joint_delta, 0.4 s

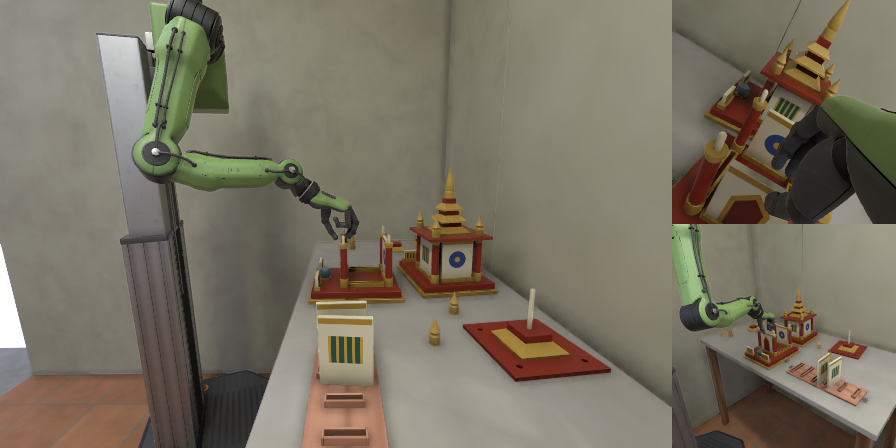R joints -22 17 110 -42 31, 400 -247 164, 20 7 -98, 95 -27 17, 23, tips 15 28 124, 23 66 126, 6 66 126, -10 40 63. Torso joints 927. Base. Camera 137 -1032 354, 30 94 -19, 95 -31 -3

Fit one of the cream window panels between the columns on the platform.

R377506602508389502t500499500i500501500m500501500r500500502 B500500500
